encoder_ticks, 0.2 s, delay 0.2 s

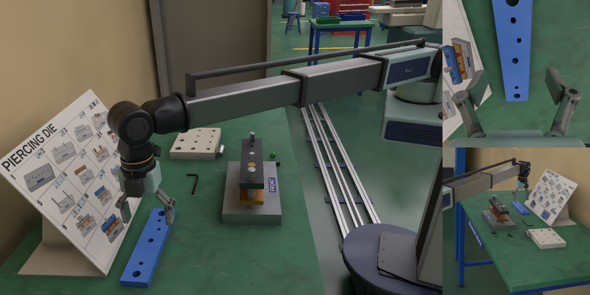R joints -59 93 287 288 0 -94 131, 586 882 74, 0 -1 -100, -95 -31 1, 83. Torso joints 614. Base. Camera 175 1352 556, 39 -80 -46, -91 -42 -4
1380,3109,287,288,2047,981,3538,83,614,0,0,2048

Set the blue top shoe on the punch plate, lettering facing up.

1379,3099,288,289,2047,994,3539,83,614,0,0,2048
